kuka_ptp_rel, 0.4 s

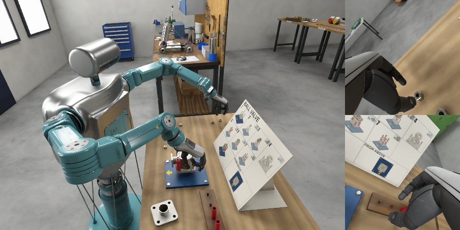R joints 113 39 -103 109 65 -71 74, 545 -142 164, -1 0 -100, 100 4 -1, 17, tips 15 24 124, 16 69 125, 6 44 74. L joints 107 66 -116 86 65 -45 52, 581 468 61, 0 0 -100, -95 -30 0, 16, tips 15 -25 124, 15 -69 125, 6 -43 74. Torso joints 290. Base. Camera 675 -712 740, -29 81 -51, 95 31 -5

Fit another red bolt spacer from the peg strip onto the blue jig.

R: PTP_REL {A1 -8.17, A2 3.49, A3 3.49, A4 -25.09, A5 22.37, A6 17.99, A7 -57.19}
R: GRIP(17.3)
L: GRIP(16.7)
